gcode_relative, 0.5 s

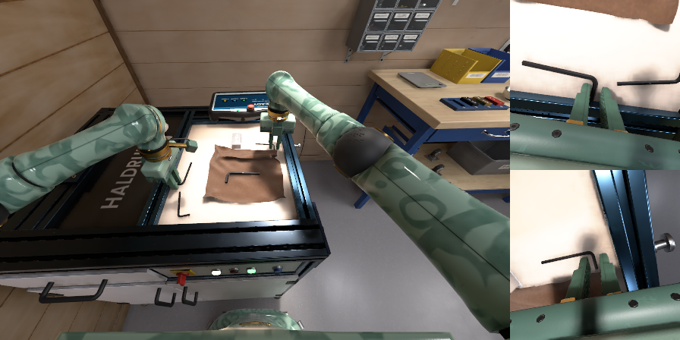R 648 -72 912, 1 1 -100, -7 -100 -1, 15. L 473 242 913, 0 0 -100, -100 3 0, 15. Base. Head 0 49. Camera 161 0 1328, 66 0 -75, 0 -100 0

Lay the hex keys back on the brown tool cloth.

T1 G91 G1 X0.0 Y0.0 Z0.0 A-0.1 B0.1 C-0.1 S11.0
T2 G91 G1 X1.1 Y0.1 Z-1.6 A0.0 B0.0 C0.5 S12.3
